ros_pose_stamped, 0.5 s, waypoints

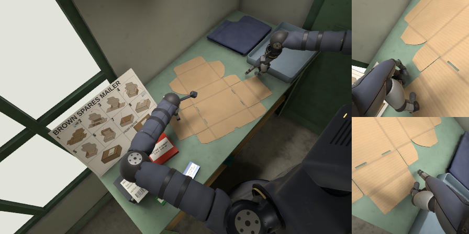R 555 -275 853, -44 -16 -88, 83 30 -47, 0, tips 26 84 87, 26 145 95, 5 40 64, -10 38 59, -21 38 54. L 613 200 823, -17 2 -99, -98 9 17, 28, tips 16 -17 107, 16 -77 108, 6 -44 75, -10 -40 66, -22 -40 59. Camera 69 321 1712, 51 -11 -86, -43 -89 -14
right_pose: {position: {x: 0.5550, y: -0.2748, z: 0.8532}, orientation: {x: -0.559, y: -0.793, z: 0.197, w: 0.138}}
right_gripper: {position: 0.0000}
right_thumb: {thumb_x: 0.0261, thumb_y: 0.0838, thumb_z: 0.0873}
right_index: {index_x: 0.0265, index_y: 0.1451, index_z: 0.0953}
right_middle: {middle_x: 0.0052, middle_y: 0.0405, middle_z: 0.0641}
right_ring: {ring_x: -0.0096, ring_y: 0.0377, ring_z: 0.0589}
right_little: {little_x: -0.0212, little_y: 0.0377, little_z: 0.0544}
left_pose: {position: {x: 0.6125, y: 0.2003, z: 0.8229}, orientation: {x: 0.671, y: -0.736, z: -0.064, w: 0.057}}
left_gripper: {position: 0.0284}
left_thumb: {thumb_x: 0.0157, thumb_y: -0.0170, thumb_z: 0.1065}
left_index: {index_x: 0.0162, index_y: -0.0774, index_z: 0.1076}
left_middle: {middle_x: 0.0062, middle_y: -0.0436, middle_z: 0.0748}
left_ring: {ring_x: -0.0098, ring_y: -0.0400, ring_z: 0.0659}
left_little: {little_x: -0.0217, little_y: -0.0395, little_z: 0.0592}

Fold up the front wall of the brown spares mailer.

right_pose: {position: {x: 0.5533, y: -0.2742, z: 0.8254}, orientation: {x: -0.555, y: -0.796, z: 0.198, w: 0.138}}
right_thumb: {thumb_x: 0.0261, thumb_y: 0.0840, thumb_z: 0.0878}
right_index: {index_x: 0.0269, index_y: 0.1458, index_z: 0.0941}
right_middle: {middle_x: 0.0058, middle_y: 0.0407, middle_z: 0.0641}
right_ring: {ring_x: -0.0097, ring_y: 0.0378, ring_z: 0.0586}
right_little: {little_x: -0.0205, little_y: 0.0374, little_z: 0.0549}
left_pose: {position: {x: 0.6115, y: 0.2007, z: 0.7946}, orientation: {x: 0.671, y: -0.736, z: -0.065, w: 0.057}}
left_gripper: {position: 0.0285}
left_thumb: {thumb_x: 0.0162, thumb_y: -0.0176, thumb_z: 0.1072}
left_index: {index_x: 0.0163, index_y: -0.0775, index_z: 0.1079}
left_middle: {middle_x: 0.0062, middle_y: -0.0436, middle_z: 0.0740}
left_ring: {ring_x: -0.0098, ring_y: -0.0400, ring_z: 0.0658}
left_little: {little_x: -0.0215, little_y: -0.0395, little_z: 0.0592}
